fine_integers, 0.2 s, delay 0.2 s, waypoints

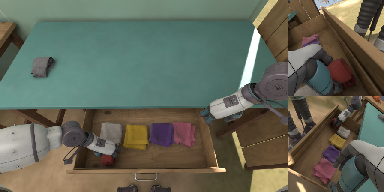R 379 -306 887, 1 -25 -97, 1 97 -25, 43, tips 21 26 153, 30 90 154, 6 90 154. L 274 182 645, -15 2 -99, 0 100 2, 18, tips 22 -37 153, 29 -76 155, 6 -76 154. Base. Head 0 60. Camera 175 0 1439, 50 0 -87, 0 -100 0
37929,-30612,88653,129,31102,-3960,4323,2134,2629,15334,3006,8983,15440,556,9001,15431,27395,18151,64502,37,-29914,-318,1847,2195,-3716,15303,2946,-7636,15501,603,-7568,15429,0,0,0,11,10523

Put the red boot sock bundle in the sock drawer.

37928,-30569,88653,130,31102,-3960,4307,2109,2576,15347,3021,8939,15434,567,9020,15379,27151,18164,62910,54,-29916,-320,1709,2179,-3867,15269,2949,-7546,15483,605,-7480,15394,28,23,8,11,10551
